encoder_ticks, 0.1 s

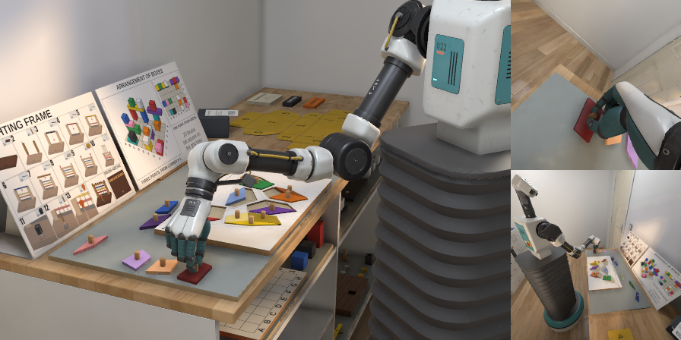R joints 30 -3 75 21 -77 -42, 575 -130 896, 0 0 -100, 72 69 0, 3, tips 15 33 124, 16 59 125, 6 44 74, -10 40 66, -21 39 59. Torso joints 452. Base. Camera 991 1062 1567, -40 -85 -34, -91 42 0
2385,2008,2898,2291,1178,1564,3,15,33,124,16,59,125,6,44,74,-10,40,66,-21,39,59,452,0,0,2048

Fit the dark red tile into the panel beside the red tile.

2385,2008,2899,2291,1177,1565,0,15,36,122,17,54,123,6,44,72,-10,40,65,-21,39,58,452,0,0,2048
